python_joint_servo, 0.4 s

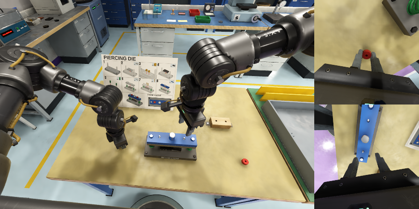R joints 111 11 -107 123 -68 11 86, 408 -81 186, 0 0 -100, 91 40 0, 50. L joints 91 26 -118 125 -66 -14 125, 389 191 31, 0 0 -100, -87 -49 0, 25. Torso joints 786. Base. Camera 128 6 629, 66 5 -75, 8 -100 0
right.servo_j([1.945, 0.195, -1.873, 2.140, -1.185, 0.189, 1.509])
right.gripper.move(0.050)
left.servo_j([1.587, 0.456, -2.057, 2.178, -1.158, -0.252, 2.182])
left.gripper.move(0.025)
torso.move(0.786)
base.move(0.000, 0.000, 0.000)

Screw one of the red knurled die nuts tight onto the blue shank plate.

right.servo_j([1.951, 0.355, -1.928, 2.198, -1.192, 0.161, 0.817])
left.servo_j([1.671, 0.467, -2.016, 2.243, -1.196, -0.168, 2.239])
left.gripper.move(0.000)
